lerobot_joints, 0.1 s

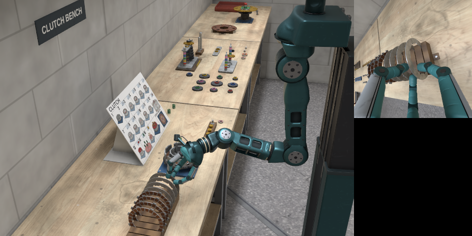R joints 2 -14 118 59 -38 122, 477 93 966, 60 33 -73, -62 -38 -68, 23, tips 0 -19 152, 17 10 152, -17 10 152. Torso joints 760. Base. Camera 274 1362 1905, 13 -87 -47, -99 -13 -2
{"j1.pos": 2.4, "j2.pos": -14.0, "j3.pos": 118.3, "j4.pos": 58.6, "j5.pos": -38.1, "j6.pos": 122.3, "grip.pos": 15, "thumb_x.pos": 0.0, "thumb_y.pos": -19.3, "thumb_z.pos": 152.2, "index_x.pos": 17.1, "index_y.pos": 9.9, "index_z.pos": 152.2, "middle_x.pos": -17.3, "middle_y.pos": 10.0, "middle_z.pos": 152.3, "t1.pos": 760.3, "forward.pos": 0.0, "left.pos": 0.0, "turn_left.pos": 0.0}

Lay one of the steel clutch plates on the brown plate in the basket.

{"j1.pos": 3.2, "j2.pos": -13.7, "j3.pos": 117.1, "j4.pos": 60.5, "j5.pos": -38.2, "j6.pos": 120.1, "grip.pos": 15, "thumb_x.pos": 0.0, "thumb_y.pos": -19.3, "thumb_z.pos": 152.1, "index_x.pos": 16.9, "index_y.pos": 9.6, "index_z.pos": 152.0, "middle_x.pos": -17.1, "middle_y.pos": 9.7, "middle_z.pos": 152.2, "t1.pos": 760.3, "forward.pos": 0.0, "left.pos": 0.0, "turn_left.pos": 0.0}
